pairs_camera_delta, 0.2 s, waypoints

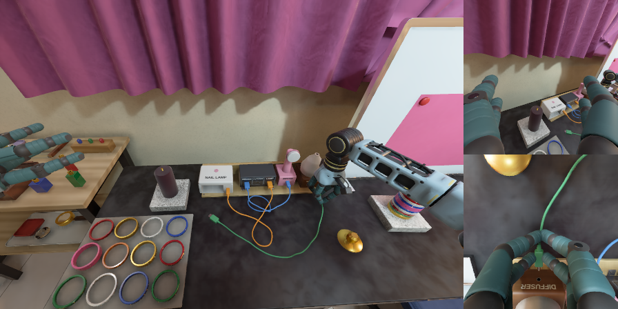R 304 142 614, 0 81 59, -100 5 -6, 0, tips 18 -3 130, 19 5 132, -19 8 130, -19 -14 131. L -326 -23 326, 51 -51 69, 85 20 -48, 112, tips 19 66 131, 19 -66 131, -19 -66 131, -19 66 131. Base. Camera 557, 0 -75 -66

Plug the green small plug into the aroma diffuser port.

R: position x=+1 y=-4 z=+5 rotation rx=-0.1 ry=-0.4 rz=-0.3 thumb thumb_x=+0 thumb_y=+33 thumb_z=-26 index index_x=+0 index_y=-47 index_z=-48 middle middle_x=+0 middle_y=-44 middle_z=-42 ring ring_x=+0 ring_y=+46 ring_z=-40 | L: position x=+0 y=+0 z=+0 rotation rx=+0.1 ry=+0.0 rz=+0.0 | base forward=+0 left=+0 turn_left=+0.0
